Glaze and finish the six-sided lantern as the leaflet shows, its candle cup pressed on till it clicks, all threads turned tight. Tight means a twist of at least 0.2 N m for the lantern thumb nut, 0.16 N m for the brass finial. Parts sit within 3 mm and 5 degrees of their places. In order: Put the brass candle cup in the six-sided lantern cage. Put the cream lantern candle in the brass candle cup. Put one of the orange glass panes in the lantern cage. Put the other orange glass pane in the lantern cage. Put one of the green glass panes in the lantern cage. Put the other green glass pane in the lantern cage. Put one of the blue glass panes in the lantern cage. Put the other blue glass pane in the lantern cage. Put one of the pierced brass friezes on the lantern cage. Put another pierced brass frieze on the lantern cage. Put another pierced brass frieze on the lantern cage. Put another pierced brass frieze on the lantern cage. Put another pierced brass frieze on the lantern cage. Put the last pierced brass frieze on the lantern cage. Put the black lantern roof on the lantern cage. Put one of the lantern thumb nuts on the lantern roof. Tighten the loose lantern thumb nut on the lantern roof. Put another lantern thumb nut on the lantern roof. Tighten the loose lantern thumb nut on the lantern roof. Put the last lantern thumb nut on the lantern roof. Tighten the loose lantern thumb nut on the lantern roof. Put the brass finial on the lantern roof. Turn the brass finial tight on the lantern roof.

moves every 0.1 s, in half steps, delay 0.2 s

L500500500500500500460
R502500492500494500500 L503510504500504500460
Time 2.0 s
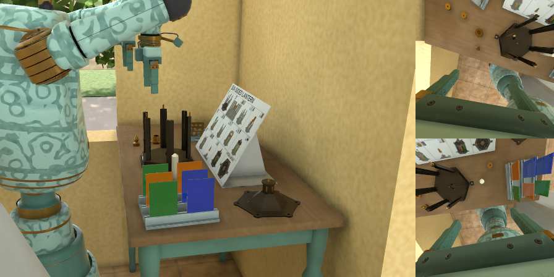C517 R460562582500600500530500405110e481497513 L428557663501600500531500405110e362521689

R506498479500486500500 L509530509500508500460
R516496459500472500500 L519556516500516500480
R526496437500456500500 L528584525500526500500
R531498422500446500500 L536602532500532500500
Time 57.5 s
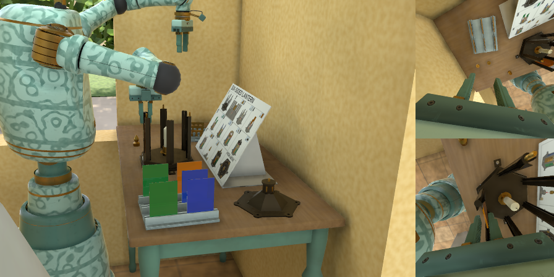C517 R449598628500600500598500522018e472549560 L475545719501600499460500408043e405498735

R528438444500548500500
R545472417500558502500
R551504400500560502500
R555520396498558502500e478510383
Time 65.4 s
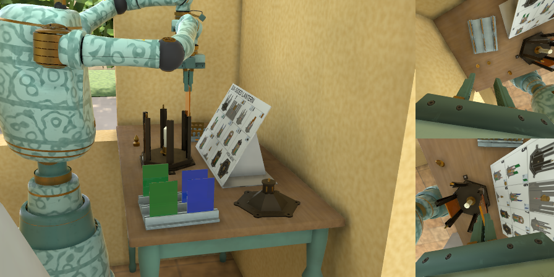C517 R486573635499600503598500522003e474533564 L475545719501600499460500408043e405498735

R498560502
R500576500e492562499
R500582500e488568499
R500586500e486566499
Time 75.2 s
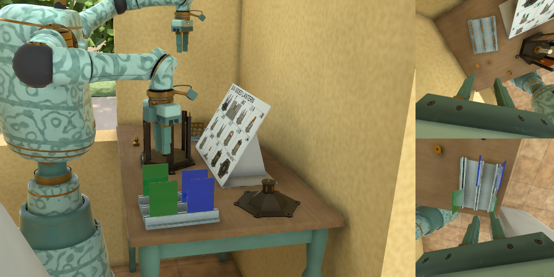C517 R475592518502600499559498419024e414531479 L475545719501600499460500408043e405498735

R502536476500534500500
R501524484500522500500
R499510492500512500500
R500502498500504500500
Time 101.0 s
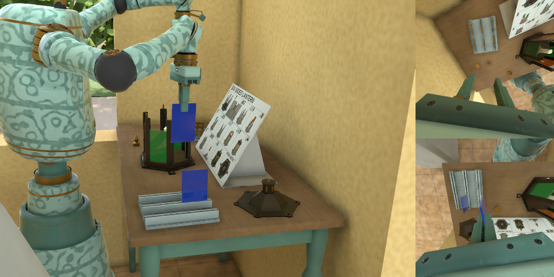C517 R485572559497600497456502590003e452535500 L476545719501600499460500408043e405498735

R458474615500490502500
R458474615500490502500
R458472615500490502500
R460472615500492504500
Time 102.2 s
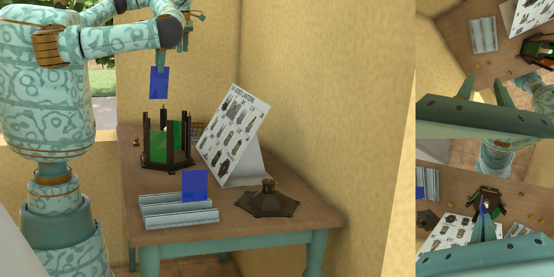C517 R460555632493600493438502578003e473517567 L475545719501600499460500408043e405498735

R488566533
R497548510502498502500
R498526500
hold
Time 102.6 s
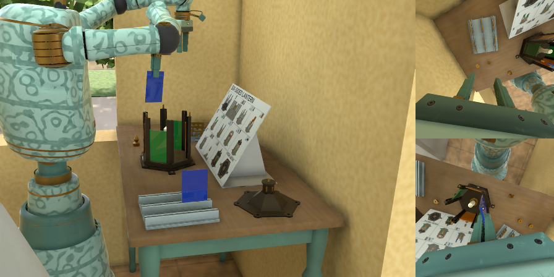C517 R455564647493599492433501574003e470524581 L475545720501600499460500408043e405498735

hold
hold
R500500500
R500506500
R500510500
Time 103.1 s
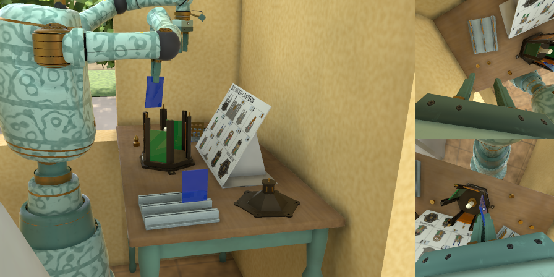C517 R455568647492599493432500574003e470527581 L475545719501600499460500408043e405498735

R500510500
R500508502
R502506504
R502504502502498498500
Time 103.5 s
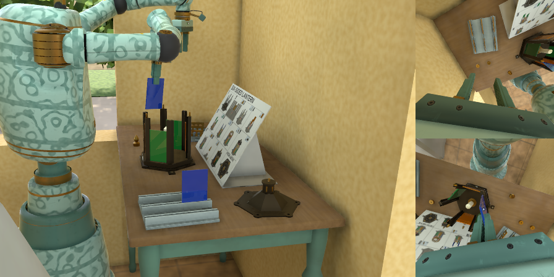C517 R456570647492599493432500574003e470529581 L475545719501600499460500408043e405498735

R500504498504498496500
R498506496506500494500
R496508496508502493500
R496506496508500493500
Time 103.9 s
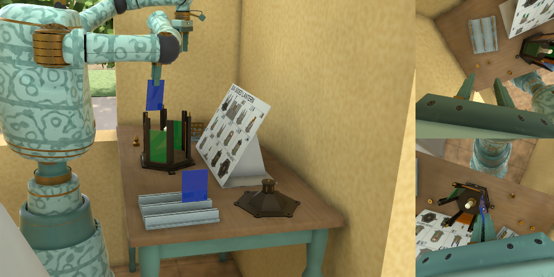C517 R456571647493600493432500573003e470530581 L475545719501600499460500408043e405498735

R498504498506500494500
hold
hold
R498510498504500496500
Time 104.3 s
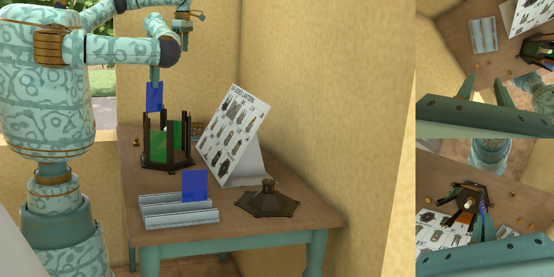C517 R455573646497600497432500573003e471533579 L475545719501600499460500408043e405498735

R496526496506500494500
R496544496
R500560500502500498500e494560494
R500574502e490574495
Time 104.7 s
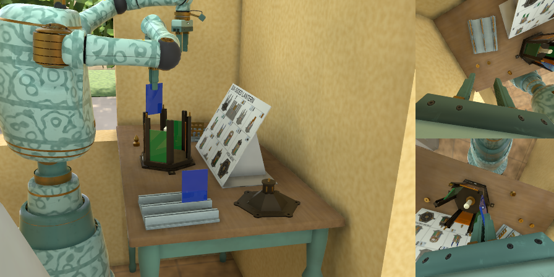C517 R454575646499600499432500573003e471535578 L475545719501600499460500408043e405498735

R500584500
R500588502
R500584502
R500572502502500500500
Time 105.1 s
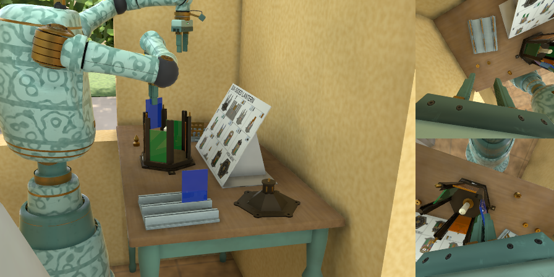C517 R454591645500600500432500573003e469549577 L475545719501600499460500408043e405498735

R500558502
R500538502
R502520502
R502508502
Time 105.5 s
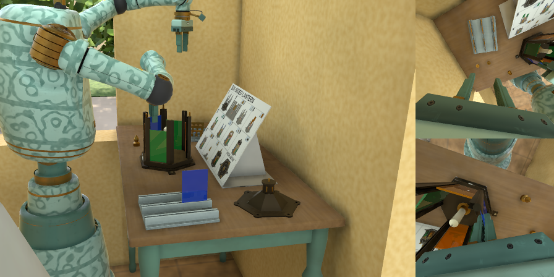C517 R454607645500600500432500573003e465562575 L475545719501600499460500408043e405498735

Re494510500
hold
hold
R500500500500500500500
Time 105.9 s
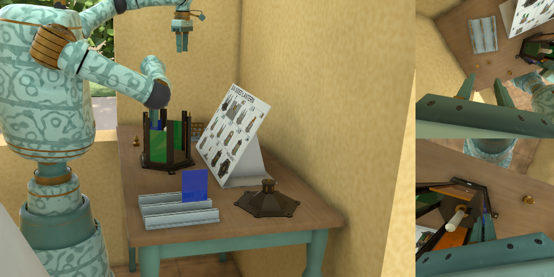C517 R454610645500600500432500573003e464564575 L475545719501600499460500408043e405498735

hold
R500498500
hold
R500498500
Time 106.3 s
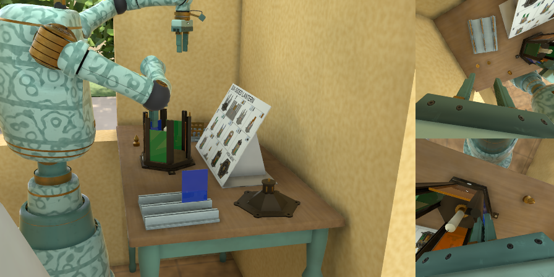C517 R454610645500600500432500573003e463565575 L475545719501600499460500408043e405498735

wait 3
R500498500500500500514
R500500500
R498500500
R498486500
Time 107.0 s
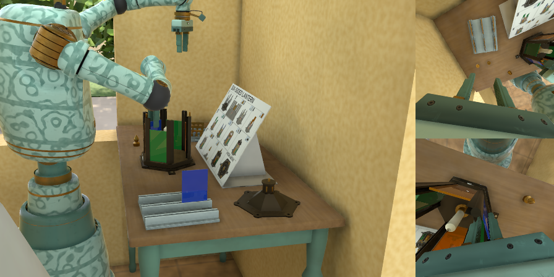C517 R454610645500600500432500573017e463565575 L475545719501600499460500408043e405498735

R500466500
R500438500
R500410500500500500507
R501394490500504500500
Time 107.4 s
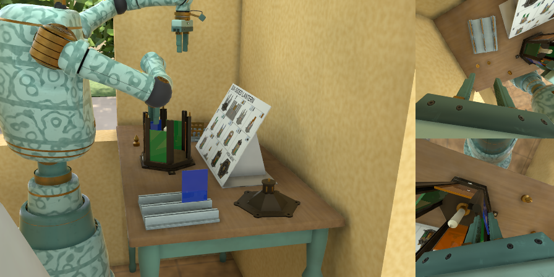C517 R454605645500600500432500573017e465562575 L475545719501600499460500408043e405498735

R506392474500508500500
R518414443498512500500e527430450
R532452410498514502500
R541484389500514502500
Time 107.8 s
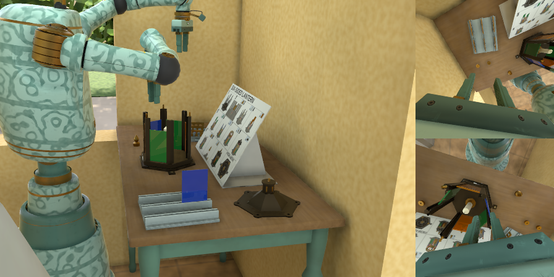C517 R455583642501600501435500576024e471545574 L475545720501600499460500408043e405498735

R542504383498514502500
R542514383498514500500
R540518383498512500500e482520379
R540520383498512500500e472522382
